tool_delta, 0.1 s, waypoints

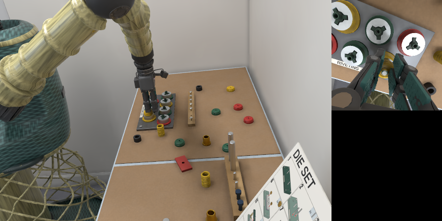R -138 608 1129, -1 100 0, 0 0 -100, 19. Base. Camera 676, -6 49 87, 99 13 0

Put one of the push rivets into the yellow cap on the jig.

R500500492500500501481 B500500500
